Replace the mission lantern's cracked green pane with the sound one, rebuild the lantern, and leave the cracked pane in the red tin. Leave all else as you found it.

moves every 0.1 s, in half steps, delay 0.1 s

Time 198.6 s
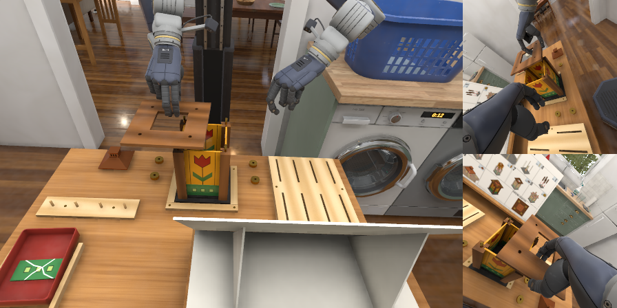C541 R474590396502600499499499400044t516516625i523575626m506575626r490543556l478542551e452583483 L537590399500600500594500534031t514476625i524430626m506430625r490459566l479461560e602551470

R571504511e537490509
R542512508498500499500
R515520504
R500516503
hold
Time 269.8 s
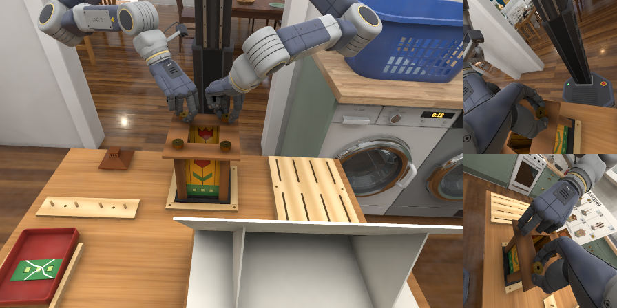C541 R473597395500600500561500421019t514528624i524562625m506562625r490543556l478542551e392568451 L501597395500600500547500412019t516468623i523435625m506434624r490457556l478458551e569543413

R502498501499610502500t500501500i500501500m500501500 L502500504498610499500t501500500i500499500m501500500e421440442
R500500503499574502500t500499500i500502500m500502500 L502502504498574499500t500501500i500498500m501498500e447432455
R501504506499518502500t501499500i500504500m500503500 L500504503501516498500t500502500i500496500m500496500e484460482
R500504503500468503500t501497500i500504500m500504500 L499502502500466500500
R500502503500436503500t501496499i500505500m500506500r500499502l500499502 L499500502500436500500i500499500
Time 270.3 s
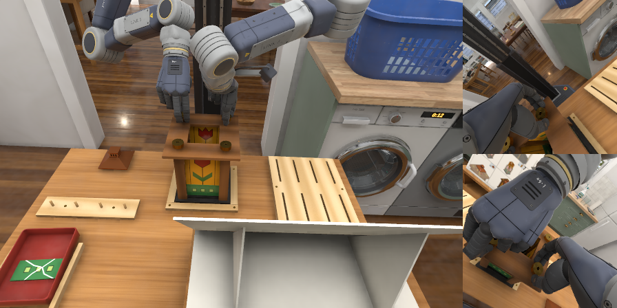C541 R473597395501600500509500400024t514526625i524565625m507564625r490543556l478542551e404576454 L501597395500600500491500400025t516472624i524432625m507432625r490457556l478458551e560533405

R500500503500416500500t501497500i500504500r500499504l500499503 L499500504500416500500t500501500m500501500e566522533
R502502504500402500500t501500500r500497505l500499503 L500500503500404500500t500502500m500501500r500501502l500501501
R499502504502398501500r500499506l501498505 L500498503499400502500m500500501
R499500504502398501500l501499503 L502498501499400502500t500502500i500499500m500499500r500500503l500501501
R499500502501400498500r500501503l500500503e466424440 L502498501500400500500t499502500m500499500r500500504l501502505
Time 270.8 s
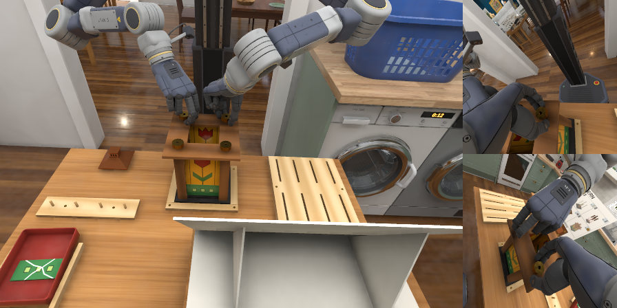C541 R473597396498600500581501441031t515524624i523570625m507570625r490540562l478540556e383557444 L501597395501600500570499428027t516474624i524432625m506431625r490458558l478459552e580541419

R500500500501402498500r500500502l500500502 L500498503500402500500m500499500r500501504
R502498501501400498500r500500502 L502500504499402502500r500500504l500500504
R502498501501402498500 L502500504500404500500i500499501r500500502l500500502e538534574
R505498504501404498500l501500501 L500498503500406500500t500501500r500500502l500500502e516548569
R503498503501404498500 L497498503500406500500
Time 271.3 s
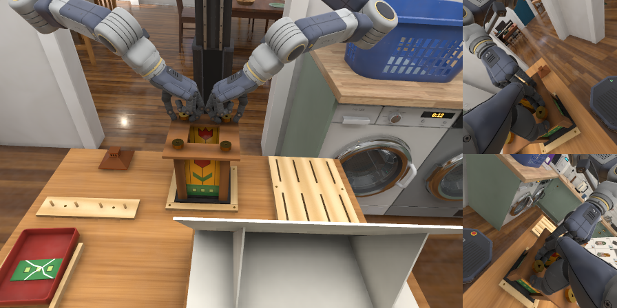C541 R473597395499600500595501530031t515524624i524570625m507570625r490541566l478540558e388546426 L501597395501600500599499514030t515475624i524430625m506431625r490458563l478461557e592550439

R502498501501404498500 L497500503500406500500l501500502e480560556
R499498502500404500500t500505500i500496500m500496500l500499501 L499500502498404499500t500496500i500506499m500505500r500502502
R500500503500400500500 L500500500498398499500r500502502
R500500503500396500500t500505500i500496500m500495500e585464442 L500500500498394499500i500505500m500505500
R499498502499394502500t500504500i500496500m500495500 L499500502500392497500t500501500i500501500m500501500
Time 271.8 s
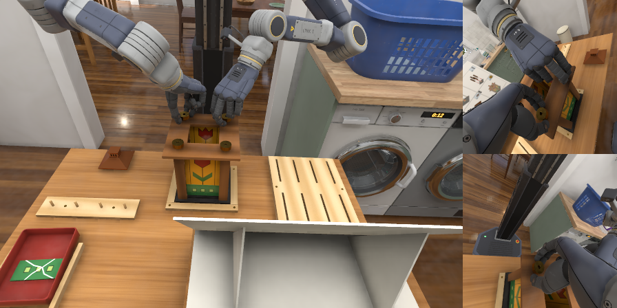C541 R473597395500600500531500595024t515527624i524566625m507566625r490541566l479539560e408538409 L501597395499600500547500588024t514474624i524435625m506435625r490460566l479461560e578571453

R500498500499434502500t500503499i500499500m500499500 L500500503501434498500t501495499m500501499
R499500502500522500500t501511497i499496499m500497498r500500498l500501498e488504506 L499502504500520497500t503487497i499504499m500504498r500500497l500500498e522484495
R499500502500586500500t501518494i499492497m499493496r500500497l501500497 L500504503501584496500t502479495i499508498m499509497
R499500502500604500500t502520493i499490497m499491496l501500497e418532547 L502504504501604498500t501479494i499508497r500500497l501500497
R499500502498604499500t503520494i499490497m499491497r500500497l501501497 L502502504501604498500i499508497m500509497r500500497
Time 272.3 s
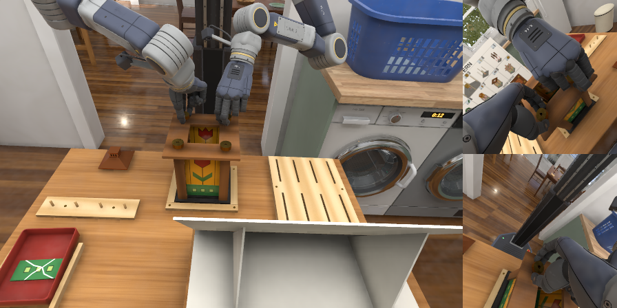C541 R473597395500600500533500594020t514530624i524565625m506564624r490541564l479539558e403539411 L501597395500600500549500587019t516472624i523437625m506437624r490460563l479461558e584566451

R500498503498600499500m500491497r500500497l501500497e422534565 L502502501500600500500t500480494r500500497l501500498
R500498503501596498500i498490497l500500498 L502502501500598500500t500481494i499509497r500500497l500500498
R500498503501594498500r500500497l500500498e439524569 L502502501500596500500i499509498r500500497l500500498e510440439
R500498503498594499500 L503502500502596501500
R500500503500596500500r500501497l500501498 L502500501502596501500t499481494r500499498l500499498
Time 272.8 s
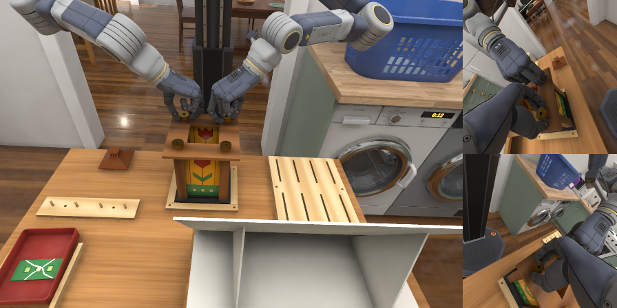C541 R473597395500600500596500529019t515530624i524565625m506564625r490540559l479540554e385547430 L501597396501600500599499513019t516471624i524437625m506437625r491460559l479461554e592547435

R500500503500596500500 L502502501502596501500
R500500503500594500500 L500502500502598501500
R503500503500594500500r499501499l500501499 L500500500500598500500m499510496r499499499l500499498e435472425
R503500503500594500500 L500500500500598500500
R502498501500598500500 L500500500500600500500e421466432
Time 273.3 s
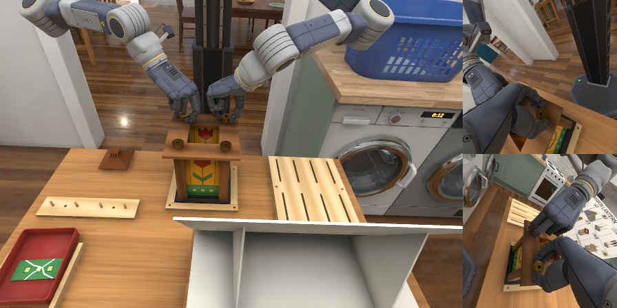C541 R473597396500600500582500442019t515530624i524564625m506563624r490542557l478541552e384559446 L501597395500600500570499429019t515470624i524437625m506437625r490459557l478459552e577541417

R503498500500604500500t503515495i499493498m500494498r500501499 L500500500500604500500t500486496i499507498m500507497r500499499
R503498500499608502500t501505499i500498500m500498500r501500500 L500500500500608500500t500495499i499502499m500503499r501500500e410466446
R503498500499602502500t500499500i500501500m500501500 L500500500501602498500t500501500i500499500m500499500l500500501
R502500501499564502500t500499500i500503500m500503500r500499500 L500500500501564498500t500502500i500498500m500498500r500501501
R500502503500522503500t501499500i500505500m500504500 Lt500503500i500497500m500497500
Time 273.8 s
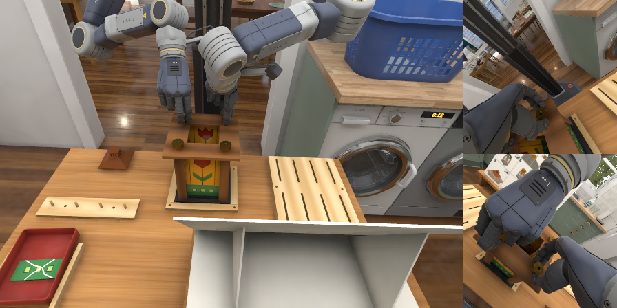C541 R474597395501600499502499400023t513526625i524564625m506564625r491542557l478541551e407577452 L501597395500600500485500401022t516472624i524435625m506435625r491459557l478459552e557533405

Rt501499500m500504500 L500500503500504500500t499504500i500497500m500497500
Ri500502500 Lt500502500m500497500
Rt501499499 Lt500501500i500498500
Rt501500499 Lt500501500i500498500r500500503l501502503
R499502504 Lr500501504l500501503
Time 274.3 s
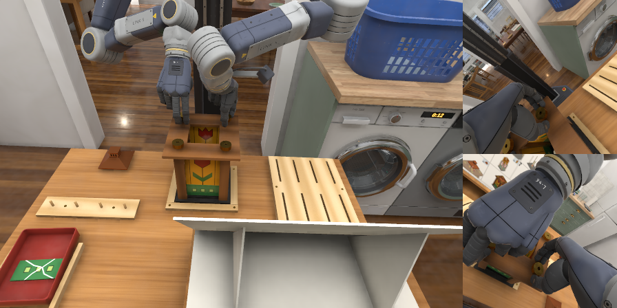C541 R473597395500600500498500400029t514525624i524568625m506569625r490541557l478541551e407577451 L501597395500600500481500402029t515475624i524432625m506431625r490459558l478459552e557533405

R501502506 L501498506
Rt500499500r500499502l501498502 Lr500502503l500500502
Ri500501500m500501500r500499506l501497503 Lm500499500r500500502
Rl500499505 Lr500500502l500500502
Rl500500504 Lr500500502l500500502
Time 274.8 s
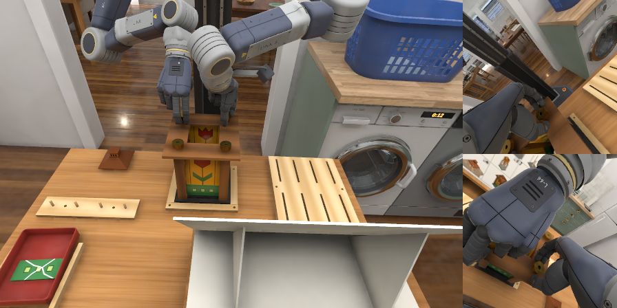C541 R473597396500600500498500400030t514524624i524569625m506569625r490540560l479539554e407577451 L501597396500600500481500402031t515476624i524430625m506430625r490461563l478460556e557533405

R499498502500474500500r500500502l500500502 L499500502500476500500r500500502
R499498502500430500500r500500502l500500502e424462498 L500500503500432500500r500499502l501501502e548516520
R499500502500402500500t501500501r500500502 L500500503500402500500l501501502
R499500504500396500500r500500502l500500502 L500498503500394500500e582530551
R501500506500398500500r500500502 L502498501499398502500
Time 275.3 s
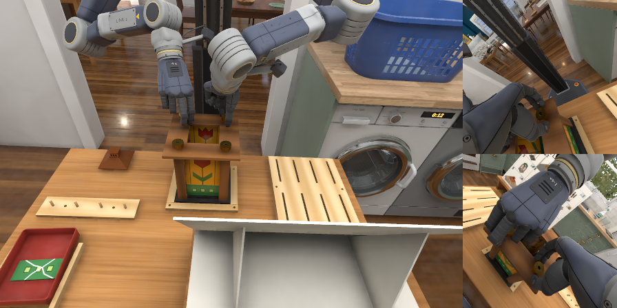C541 R473598396499600500551500414030t516524624i524569625m506570625r490540564l478539558e389565449 L501597396501600500535500406031t515476624i524430625m506430625r490460566l479461559e571539412

R497502503501400498500t499499500 L502498501499402502500e575528563
R497500500501404498500t498498500e464416440 L500500503500406500500
R497500497500408500500 L500500503500408500500
R498500499500410497500i500501500 L500498500499408502500e551520567
R500500500500408497500 L500498503500410500500
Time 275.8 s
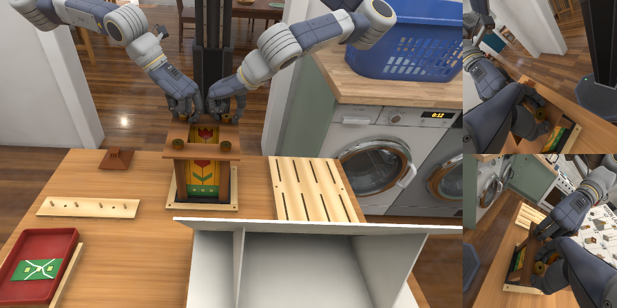C541 R473597396499600500599501488031t515524624i524569625m506570625r490540566l478539559e381545433 L501597396501600500596499472031t515476624i524430625m506430625r490460566l479461560e589545430

R502500501501408498500t499499500i500501501 L502498504500410500500
R505500504500408500500m500502501 L499500504500410500500
R502500501500408500500 L497500503500410500500
R500500503500408500500t500503500i500496500m500497500e570472433 L497500503500410500500t500498500i500503500m500503500
R499500504500404500500t500505500i500494500m500495500 L499498502500404500500t500496500i500504500m500504500e450584547
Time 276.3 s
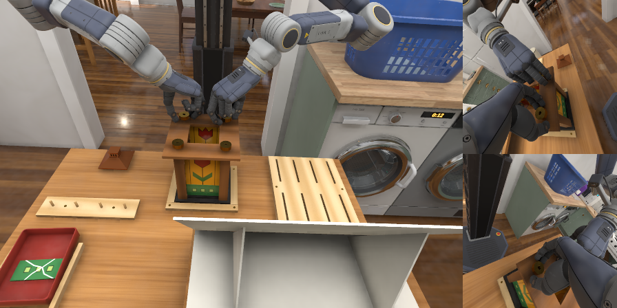C541 R473597396500600500573500569032t515523624i524570626m506570626r490540566l478539559e396540416 L501597396500600501584499555031t515476624i524430625m506430625r490460566l479461560e592555445

R497500503499398502500i500494500m500495500 L500498500498398499500i500505500m500504500
R499500502499394502500t500505500i500495500m500495500 L500500500498394499500t500497500i500505500m500504500
R500500503502398501500t500502499i500498499m500499499e588470458 L499500502500398497500t500497500m500504500
R500500503502466501500t501508498i499496499m500497499r500500498l501500499 L500502503500466497500t501496499i499501499m500501499
R499500502499554502500t501517495i499493497m500495497r500500497l501500497 L502504504500552497500t501488497i499504498m500503498r500500498l500499498e557462492
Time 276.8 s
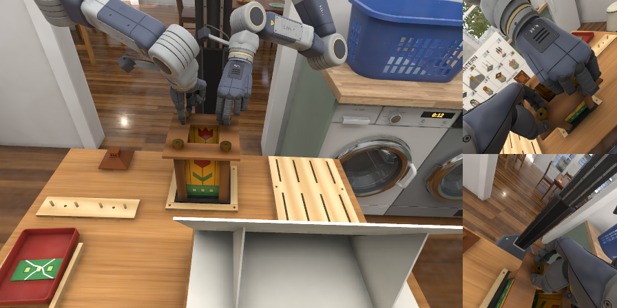C541 R474597396500600500491500600022t516527624i524564625m506564625r490540566l478539559e414533405 L500597396499600500510500600022t515473624i524437625m506435625r490460566l479461560e572574452

R500500503499598502500t501521494i498490497m500492497 L502504504501596496500t501481494i498507498m500507497r500500497l501500497
R500500503500604500500m500492496r500500497l501500497e416530550 L502502504503606497500t500480494i499508498m500507497l501500497
R500498503500600497500t503520494m500491497r500500497 L503502503501602498500t499481494i499509498m500509497r500500497l501500497
R500500503500594497500i499490497l500501498e425526561 L503502503502596501500r500500497
R500500503500592500500r500500497l500500498 L503502500502592501500l500500498e524424445
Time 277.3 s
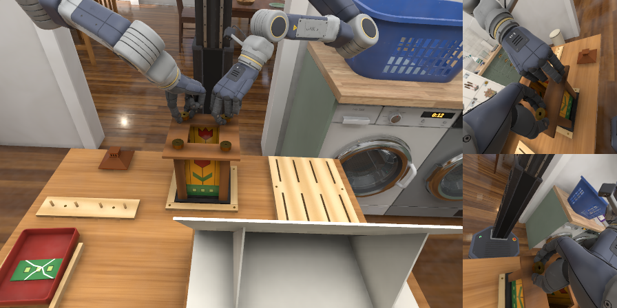C541 R473597396500600500572500570019t514529624i523563625m506563625r490540561l479539555e392541419 L501597396501600500583499556018t517470624i524438625m506436624r491460562l479461556e594550441

R500500503500590500500t504520493m499491496l500500498 L503502500500590500500r500500497l500500498
R500500503500590500500 L501500498500592500500
R499500502500592500500t505520493i498491497r500501498l500501498 L501500498502594501500t499482494r499499497l500499498
R500500503500594500500e478544569 L500500500502596501500
R500500503500594500500 L498500499502596501500
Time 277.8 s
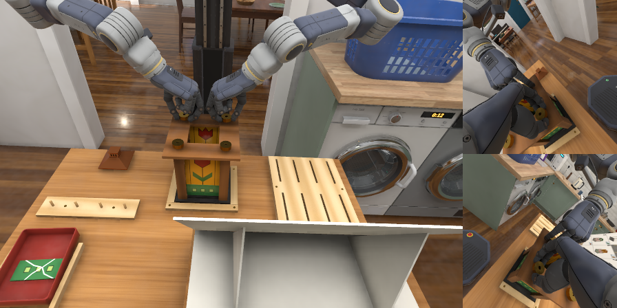C541 R473598396499600500599501489018t514530624i524562625m506563625r491540558l479540552e381548437 L501597396501600500596499473018t516470624i524438625m506436624r490460558l479460553e588542426

R500500503500594500500t505520494m500490496r499501499l500501499e515564558 L497500500502596501500t498482494r500499499l500499499
R500500503500596500500 L497500500500598500500
R500500503500600500500 L497500500500602500500e416470432
R500498503499604502500t503513496i499494498m500494497 L496500502502606501500t499488497i499505499m500506498
R502498501499608502500t501503499i500499499m500498499 L496500502502610501500t500497500i500501500m500502500e408468449
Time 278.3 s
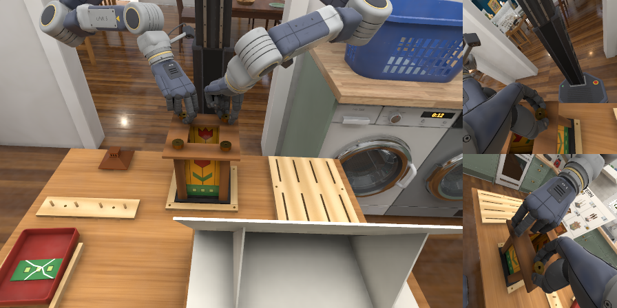C541 R473598396501600500551500414018t514529624i524562625m506563625r490541557l478541551e393570451 L501597396500600499536499407018t516470624i524438625m506436624r490459557l478459552e567535409

R500498503499582502500t500499500i500501500m500501500 L496498502500584500500t500501500i500499500m500499500
R499500504500498503500t500499500i500503500m500503500 L497500503500500500500t500502500i500498500m500497500
R499502504502424504500t501498500i500504500m500504500 L497500503500426500500t499503500i500497500m500496500e553522527
R497502503500398503500t500497500i500504500m500504500 L497500503502400501500i500497500
R497502503502396501500 L497498503502398501500t500502500m500499500e580528554
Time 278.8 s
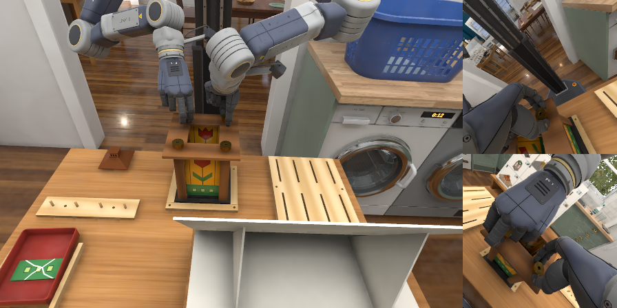C541 R474597396500600500545500411025t514526624i524566625m506567625r490541557l478541551e390567450 L501597395500600499530499404025t516473624i524435625m506432625r490459557l478459552e570537411

R497502503502400501500i500502500r500500502l500499501 L500498503500400500500i500498500
R499502502500402500500t500499500i500502500r500500503l500499504 L502498504500404500500t500501500i500497500r500501502l500501502e571522562
R499500502501406498500t501499500r500499503l500499503 L502498504502408501500t499501500m500499500l500500503
R498500499500408500500r500500502 L500498503500410500500t499501500r500501506l500501503
R500500500500408500500r500500502l501500502 L499498502500410500500t499501500i499499500r500500504l501503503e548508559
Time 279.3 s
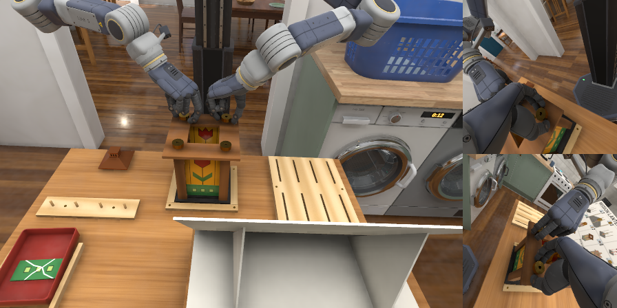C541 R473598396499600500598501483030t515524624i524569625m506569625r490541560l478540554e381546434 L501597396501600500594499467029t516475624i524431625m506431625r490460559l478459554e589543428

R502500501501408498500m500501500r500500502 L500500503500410500500r500500503l501502503e534526563
R503500505501408498500i500500501r500500502 L499500502500408500500m500498501r500500502l501501503e515546564
R500500503500408500500r500500502l500500501 L499500504500410500500r500500502
R500500503502408501500r500499504l500499504 L499498502498410499500r500500503l500499503
R500500503502406501500t500502500i499499500m500499500 L499500502498406499500t500496500i500501500m500502500l500499502e455582546
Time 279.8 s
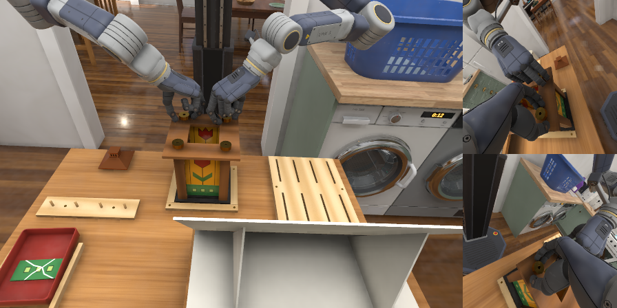C541 R473597396500600499576500565031t515524624i524569626m506570625r490541563l478540556e395541417 L501597396500600501586499550031t515476624i523431625m506430625r490460564l479462558e592554444

R499500502499400502500t500509499i499495499m500496499r500500501l501500501 L500500500500400500500t500490498i500505499m500505498r500499499l500499499
R499500502499396502500t501515497i499492498m500493498r500500497l501500497e588466445 L500498500500394500500t501484496i499508498m500508497r500500497
R499500502499394502500t502519494i499490497m500491497l501500497 L499498502500392497500t500502500i500504500m500504500r500500501l500500501
R500498503500416500500t501517495m500493498r500500497l501500497 L499500502500416497500i501499501m500499502
R499498504502460501500t500517495i499492498m500493498r500500497l501500498 L499502504500460497500t502493499i500499500m500499500r500500501l500500501
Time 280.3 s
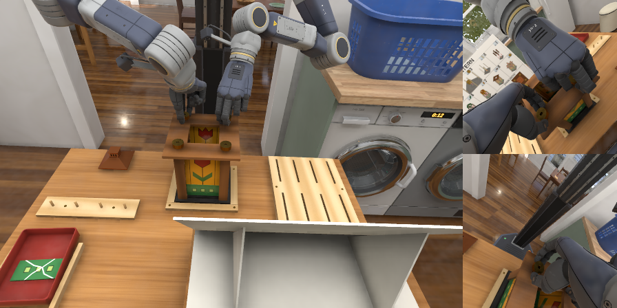C541 R473597395500600500491501600020t517530623i523564624m506565623r490540563l479539556e416533405 L501597395498600500508500600023t514473624i523436625m506435625r490460565l479461559e569576452

Ri499491498l500500498 Lt502484497i499504499m500504498r500500497l500500497
Rt500518494m500493498r500500497l500500498 L502502504t502479494i499508498m499508497l501500497
Rl500500498 Lr500500497
R500500503500526500500t500519494r500501497l500501498e483500505 L502502501501524498500t502480494i499509498m499510497r500500497l501499498e528484494
R499500504500570500500 L500502500501570498500l500500498
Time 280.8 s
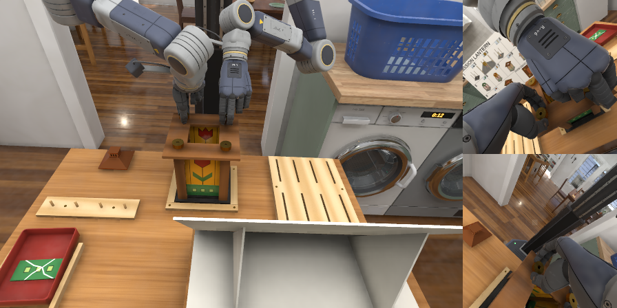C541 R473597395500600500484500599019t517530624i523564625m506564624r490540559l479539553e415533405 L500597396499600500501500600019t515470624i524436625m506436625r490460562l479461557e570575451

R499500504500598500500e421526537 L502502501500600497500r500500497l500500498
R502500504500604500500t501517495i499494498m500494498r500501499l500501499 L502502504500606500500t501479493m501507497r500500497l500500498
R502500504500602500500t502519494i499493498m499493498 L500502503502602501500
R500498503498598499500r500501499l500501499e423528561 L500502503502598501500t500480493i499508497r500499498l500499498
R500498503498594499500r499501499 L500502503500594500500
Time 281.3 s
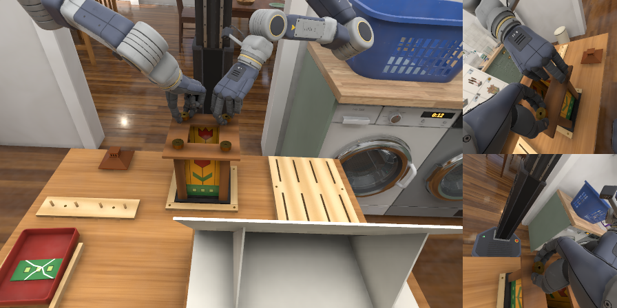C541 R473597396499600500568500574019t515530624i523563625m506564624r490541557l478541551e394541418 L501597396501600500579499561019t516470624i524437625m506436624r491460558l479460553e593552443

R500500503498590499500t502516495i499494498m500495498e440522565 L502502501500592500500
R500500503498590499500t502512497i499495499m500496499r500501499 L500502500502592501500m500509497r499499499l500499498e484468446
R500500503500592500500t502514496i499494498m500495498 L499500502502592501500
R500500503501592498500t502513496i499494498e476542568 L499500502502594501500
R500500503500594500500t503517495i499493498m500493497e493558569 L499500502502596501500t500481494r500499499
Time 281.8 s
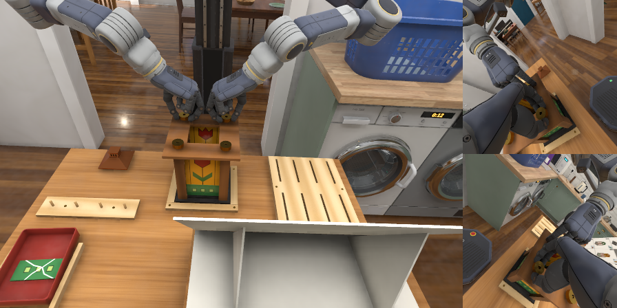C541 R473597396499600500600501495019t515530624i524564625m506564624r490543556l478542551e381548436 L501597396501600500598499479018t516469624i524436625m507436625r490459557l478458551e588542427

R500500503500596500500t503519494i499492498 L497500503502596501500
R500500503500594500500 L497500503502598501500e427476431
R502500501500598500500t503520494i498490497m500491497 L499500504500600500500
R502500501499604502500t503516496i499492498m500493498 L499500504500604500500t500484495i499507498m499507497r500499500e412470440
R500498500499606502500t501506498i500497499m500497499 L499500504500608500500t500494498i500502499m500503499
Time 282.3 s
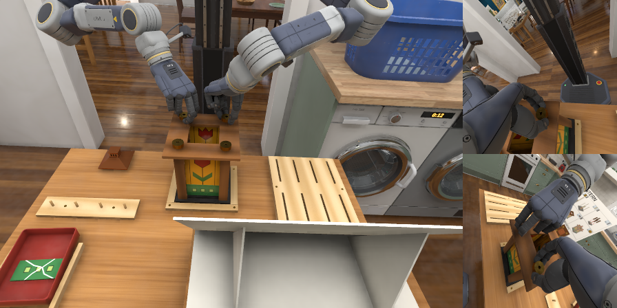C541 R473597396501600500556500417019t515530624i524563625m506564624r490543556l478542551e392568451 L501597395500600499541499409019t516470624i524437625m507436625r490458556l478458551e569536410

R500500500499598502500t500500499i500501500m500501500 L499500504501598498500t500501500i500499500m500499500r500501500e417472459
R499500502500526503500t500499500i500503500m500503500 L499500504501526498500t500502500i500498500m501498500r500501500
R499502504500442503500t501499500i500505500m500504500 L500500503500442500500t499502500i500496500m500496500e539516519
R499502504500402503500t500498500i500504500m500503500 L500500503500402500500t500502500i500496500m500496500
R499502504500394503500 L500498503500396500500i500498500e582528551
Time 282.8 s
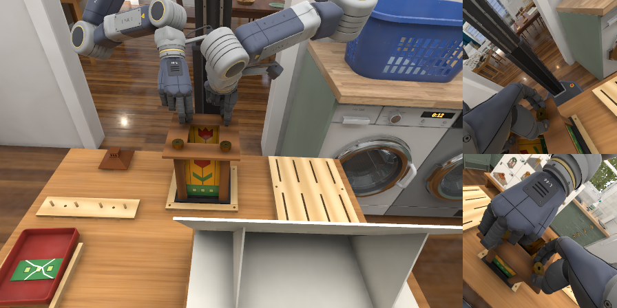C541 R474597396501600499539499408025t515526624i524566625m506567624r490543556l478542551e392568451 L501597396500600499523499403025t515474624i524434624m507433624r490458556l478458551e569536410

R497502503502398501500 L500498503502400501500t500501500
R497502503502402501500t500499500i500501500m500501500r500499504l500499503 L502498501500404503500t500501500e575524563
R497500500500404500500i500501500l500499504e476426440 L502498501499404502500r500500501l500500501
R497500500501404498500i500502500r500499504 L502500504500406500500i500499500m500499500r500502503l500501501
R500500500501404498500 L500500503500406500500t499501500i500498501r500501506l500502505
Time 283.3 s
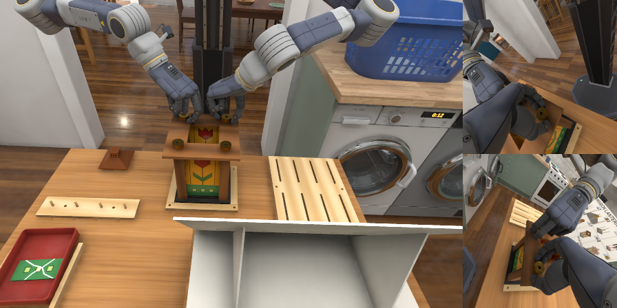C541 R473598396499600499598501478029t515525624i524569625m506569625r490542559l478541554e380547436 L501597396500600500593500463028t516475624i524432624m507431625r490458557l478458551e588542427

R502500501500406500500r500500502l501500501 L500500503500408500500m500499501l500501503e537524563
R503500505503408500500r500499501 L499498502500410500500r500500503l501501506e519540562
R502498501502408501500l500499501 L499498504500410500500r500500502
R502500501500408500500l500499501 L500500503500410500500r500500502
R500500503500406500500t500504501i500497501m501496501r500500505l500499504e573474435 L499500502498406499500t500495500i500505500m500505500r500500504l500500502e461576548
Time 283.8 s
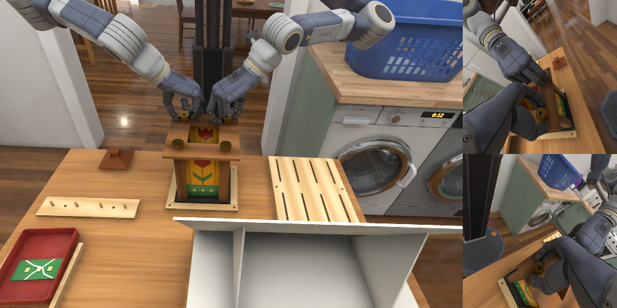C541 R473597396500600499578501562030t515525624i524570625m506569625r490541561l478540556e394542418 L501597396500600501588500547031t515476624i524430625m507430626r490460563l479461558e593553444

R499500502500400500500 L499498502498400499500r500500503
R499500502502396501500t500504500i500496500m500496500e589468443 L500498500500396500500i500506500m500506500
R500500503500394503500t499500500i500494500m500496500 L500500500501394498500t500496500m500504500
R500500503500428500500t499507498i500497499m500497499r500500499 L500502503500426497500t501494498i499503499m500503498r500500499
R500500503500512500500t499516495i499494498m500494497r500500497l501500498e493500502 L500504503501510496500t503485496i499505498m499505497r500500497l500500498
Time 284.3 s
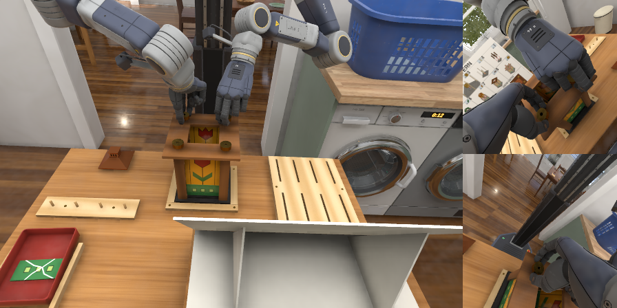C541 R474597396500600500496500600023t516527625i524565626m506564625r490541566l478539559e414534405 L500597396498600500514500599022t514473625i524437626m507435626r490460566l479461559e571574452

R499500502499580502500t501523492i499492497m499491496 L500504503501580496500t503478493i498509497m499509496l501500497
R497500503500602500500r500500497l501500497e418528544 L502502504500604497500t502479493r500500497e600416475
R499500504501602498500t503521493i498491497m500490496r500500497 L501502506500604500500t501479493i499509497m500508497r500500497l501499498
R499498504501598498500l501500498e424530559 L500502503502598501500l500500498
R499498504500594500500t504520494m500490496r500500497l500500498 L500502503502594501500t501481494m500509497r500500497l500500498
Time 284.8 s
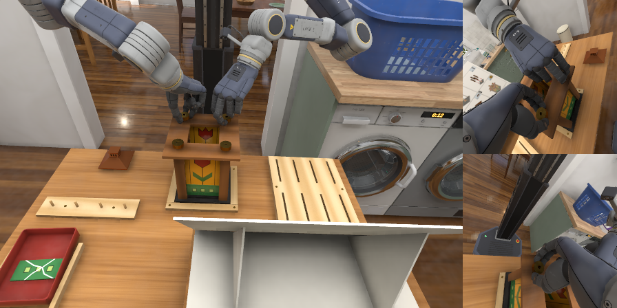C541 R473597395500600500565500576019t514530624i524564625m506563625r491541562l479539556e395541417 L501597396500600500577500564018t515470624i524437625m506436625r490460562l479460556e592553444

R499498504498592499500e437522565 L500500503500592500500r500500497l500500498e511436442
R500498503498592499500r499500497l500500498 L502500501500590500500
R499500504500592500500 L500500503500592500500r500499497l500499498
R501500506500592500500t504520493r500501498l500501498e474544571 L499500502502596501500
R501500506500594500500 L499500502502596501500
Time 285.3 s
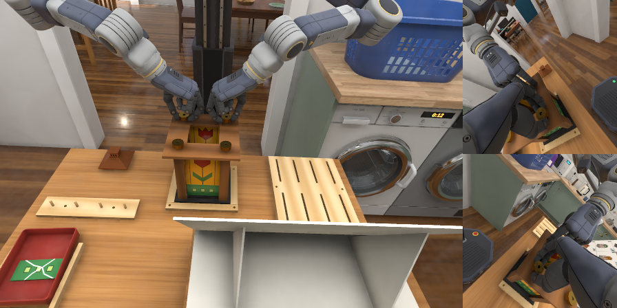C541 R473598396499600500600501498019t515530624i523564625m506564625r490540558l479539553e381549436 L501597396501600500598499482018t515470624i524437625m506436625r491459558l479460553e589542428

R502500504498596499500e504556562 L500500503500596500500r499499499l500499498
R502500504498594499500r499501499l500501499 L499500504500596500500
R502500504498598499500 L497500503501598498500e419472432
R503498503500602500500t504518495i499491498m500491497 L500500503501602498500t500482495i498508498m500508497r500499499
R503498503499606502500t502508498i500496499m500496498r501500500 L500500503500606500500t500492498i499504499m500503499e410468446
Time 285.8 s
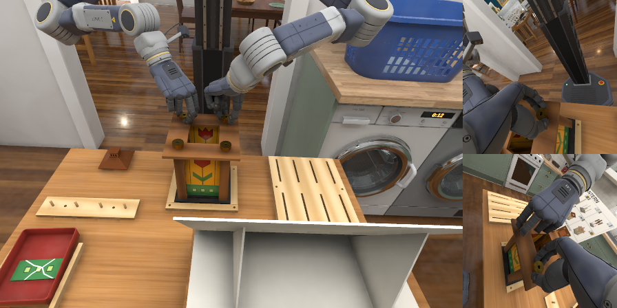C541 R473598396500600501559500419019t515530624i523564625m506563625r490542557l478541552e391568451 L501597395500600500544500410018t516470624i524437625m506437625r490458556l478458551e569536410

R503498500497608500500t499500500i500501500m500501500l500499501 L499500504500606500500t499500500i500499500m500499500r500501500
R503498503497578500500t499499500i500502500m500502500 L500500503501576498500t500501500i500498500m500498500r500501501
R502500504499532502500t500499499i500504500m500504500 L500500503501532498500t500502500i500497500m500497500
R500500503t501498500i500504500m500504500 Lt499503499i500496500m500496500
Rt501498500i500502500 Lm500496500
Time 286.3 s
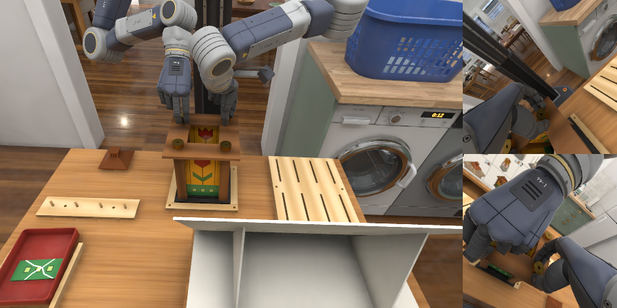C541 R474597396501600500498500400025t514527624i524567625m506566625r491542557l478540552e408578453 L501597396500600501481500402024t516474624i524435625m506434625r490459557l478458551e557532404

hold
Rt501499500m500501500r500499502l501500502 Lt500501500i500499500r500500503l500501501
Rt500499500i500501500r500497503l500500503 Lt500501501i500499500m500499500r500501504l500502505
Rt500499500m500501500r499499506l500499503 Li500499500r500501503l500501504
Rt500499500r499500504l500500502 Lr500501505l500500504
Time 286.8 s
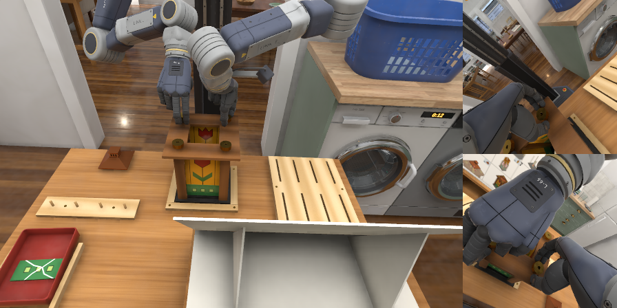C541 R473597396500600500498500400029t515525624i524569625m506569625r491540559l478540555e408578453 L501597396500600501481501402030t515476624i524431625m506431625r490459560l478460554e557532404

Rt500499500r500500503l501500502 Li499499500l501501504
Rr500500502 Lr500500504l501501504
Rr500500502l500500502 Lr500500502
R500500503500488500500r500500502l500500502 L500500500498486499500r500500502e507496501
R500500503500446500500r500500502 L502500501498446499500l500500501
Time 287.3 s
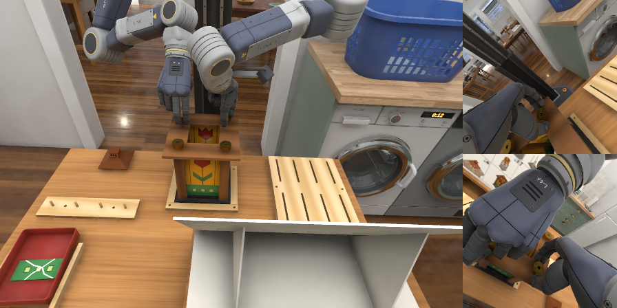C541 R473597396500600500500500400031t515524624i524569625m506570625r490540564l478540558e407577453 L501597396500600500483500402031t515477625i523430625m506430625r490460565l479461559e558532404

R499498502500406500500e402446488 L502498501500408500500e572524532
R497500503500394500500l500499501 L500498503499396502500
R499500504500396500500 L500498503499398502500e584528555
R500500503500400500500 L500498503502402501500
R500500503501404498500 L502500501502404501500e571524565
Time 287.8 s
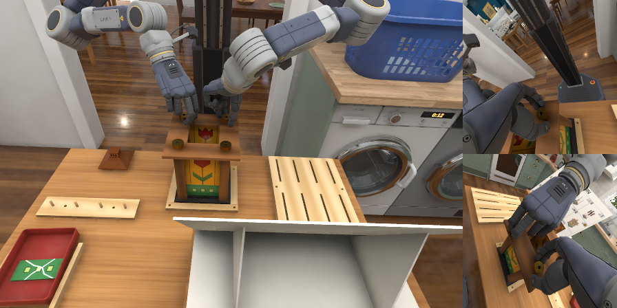C541 R473598396499600500576501435030t516524624i524569625m506570625r490540566l478539560e383557444 L501597395500600500564500423031t515477625i523430625m506430625r490460566l479461560e579539417

R499500502501406498500e484434441 L502500501499404502500
R500500500500406497500i500501500 L502498504500406500500
R502500501500406497500i500501501 L501498506500408500500
R502500501500406500500 L499500504500410500500e530532565
R505500504500406500500 L499500502500410500500e512546561
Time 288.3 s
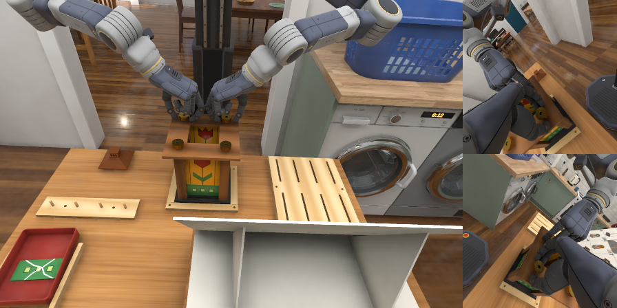C541 R473597396500600500598500519031t515524624i523570625m506569625r490540566l478539560e385545428 L501597396500600500600500503031t515477625i523430625m506431625r490460566l479461560e593546436

R502500501500408500500 L500500503500410500500
R500500503502410501500t500501500i500497500m500499500 L497500503500410500500t500498500m500501500
R500500503502406501500t500504500i500494499m500495500e575470435 L497500503500406497500t500494500i500504500m500504500
R500500503500400500500i500494499 L499500502500398497500e426592541
R499500502500396500500t500504500i500494500m500495500 L500500500498394499500t500495500m500504500
